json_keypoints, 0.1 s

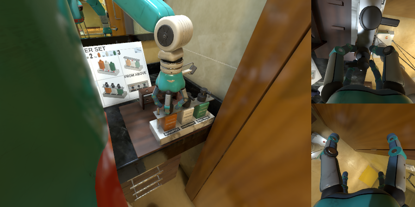R 236 -437 626, 56 -3 -83, -7 -100 -1, 126, tips 0 -73 123, 72 0 123, 0 72 123, -72 0 123. L 326 318 149, 2 0 -100, 72 -69 1, 42, tips 0 28 123, 28 0 123, 0 -27 123, -27 0 123. Base. Head 58 38. Camera 121 73 407, 42 67 -62, 85 -53 0
{"right": {"points": [169.2, -433.5, 725.1, 241.0, -364.5, 625.9, 231.3, -510.3, 625.2], "thumb": [0.0, -72.5, 123.2], "index": [72.4, 0.0, 123.3], "middle": [0.0, 72.4, 123.3], "ring": [-72.4, 0.0, 123.3]}, "left": {"points": [324.2, 317.7, 268.7, 348.5, 296.2, 149.1, 303.7, 339.3, 148.4], "thumb": [0.0, 28.1, 123.0], "index": [27.8, 0.0, 123.2], "middle": [0.0, -27.5, 123.1], "ring": [-27.4, 0.0, 122.7]}, "base": [0.0, 0.0, 0.000], "head": [1.013, 0.667]}

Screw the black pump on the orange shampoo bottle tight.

{"right": {"points": [169.3, -433.4, 725.1, 241.1, -364.5, 625.9, 231.4, -510.2, 625.1]}, "left": {"points": [324.3, 317.4, 268.5, 348.9, 295.5, 148.9, 303.5, 339.2, 148.2], "thumb": [0.0, 28.4, 122.9], "index": [28.3, 0.0, 123.1], "middle": [0.0, -28.2, 123.1], "ring": [-28.1, 0.0, 122.6]}, "base": [0.1, 0.0, 0.000]}
